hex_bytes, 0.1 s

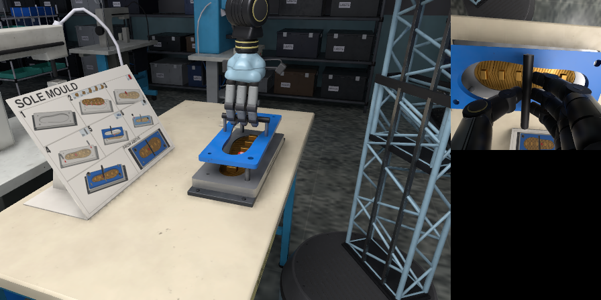R 56 302 886, 1 100 1, -31 1 -95, 7, tips 0 -16 175, 30 15 178, 0 15 178, -30 15 178. Camera 454, 0 42 91, 100 0 0

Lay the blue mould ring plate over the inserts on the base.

7F28028067CD812830FFF800800800800800800800800800800800800
